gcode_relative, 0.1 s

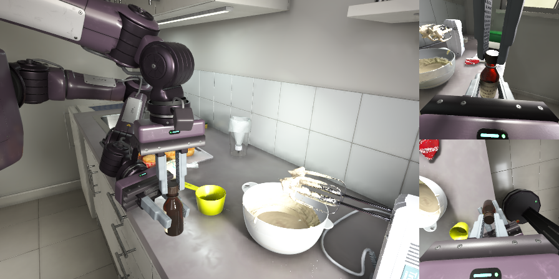R 565 10 179, 0 0 -100, -78 -62 0, 21. L 569 8 115, 84 -48 -25, -50 -87 0, 35. Camera 716 -378 410, -20 92 -33, 98 21 1

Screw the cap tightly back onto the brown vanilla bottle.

T1 G91 G1 X0.0 Y0.0 Z0.0 A-0.1 B0.2 C-11.1 S0.0
T2 G91 G1 X0.0 Y0.0 Z0.0 A0.0 B0.0 C0.0 S25.3
